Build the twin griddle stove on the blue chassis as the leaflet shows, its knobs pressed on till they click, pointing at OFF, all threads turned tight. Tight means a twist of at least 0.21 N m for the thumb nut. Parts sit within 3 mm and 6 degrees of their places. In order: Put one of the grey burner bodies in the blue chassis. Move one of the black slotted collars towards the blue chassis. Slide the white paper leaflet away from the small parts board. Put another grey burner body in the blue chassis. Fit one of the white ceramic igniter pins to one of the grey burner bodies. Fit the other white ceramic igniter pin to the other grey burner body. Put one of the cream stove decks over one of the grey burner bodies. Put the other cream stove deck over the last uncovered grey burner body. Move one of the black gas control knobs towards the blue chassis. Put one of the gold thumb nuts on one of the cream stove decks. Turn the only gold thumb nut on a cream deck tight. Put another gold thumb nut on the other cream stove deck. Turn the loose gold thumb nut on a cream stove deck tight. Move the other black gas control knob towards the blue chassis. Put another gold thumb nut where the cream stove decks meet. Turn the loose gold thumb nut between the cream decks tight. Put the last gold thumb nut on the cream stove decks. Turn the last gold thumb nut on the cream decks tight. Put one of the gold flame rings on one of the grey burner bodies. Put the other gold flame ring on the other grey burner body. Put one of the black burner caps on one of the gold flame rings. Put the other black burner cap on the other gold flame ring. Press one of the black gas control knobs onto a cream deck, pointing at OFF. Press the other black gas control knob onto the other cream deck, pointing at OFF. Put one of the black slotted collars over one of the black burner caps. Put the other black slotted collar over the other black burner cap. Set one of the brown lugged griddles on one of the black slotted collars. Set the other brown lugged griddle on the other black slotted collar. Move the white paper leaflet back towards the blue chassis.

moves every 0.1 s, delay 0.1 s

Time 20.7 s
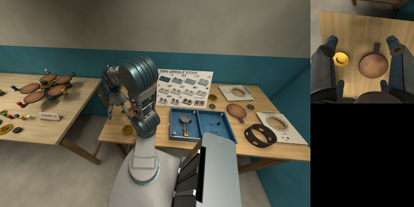C549 R426645355500600500562500578160t500407658i593500657m500594657r406500657e477545317 E425549

hold
hold
hold
hold
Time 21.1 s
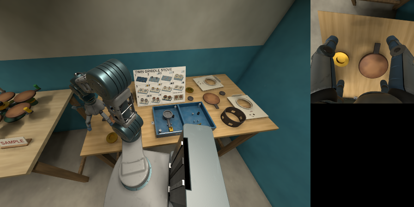C549 R411645345500600500552500586160t500407658i593500657m500594657r406500657e466545313 E418549

hold
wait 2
R506501517
R512501535500501500500
R518502552500502500500
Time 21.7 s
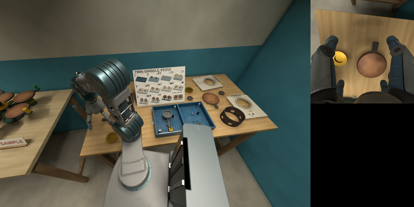C549 R413645352500600500552500585160t500407658i593500657m500594657r406500657e465545315 E417549

R521502560500502500500
R523503565500503500500
R524503566501504500500
R523504566501504500500
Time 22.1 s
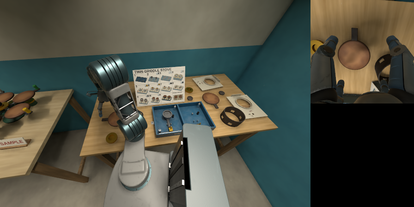C549 R421646375500600499555501584160t500407658i593500657m500594657r406500657e462546324 E417549

R523506565501504500500e498516541
R521509560501503500500e499518540
R518513551501502500500e499519536
R511517535
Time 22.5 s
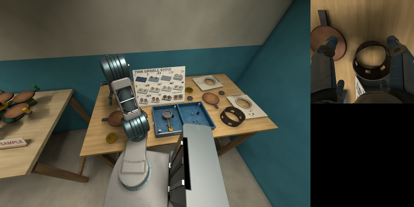C549 R431649403500600499559501581160t500407658i593500657m500594657r406500657e461555345 E417549

R506519519501501500500
R502513507
hold
hold
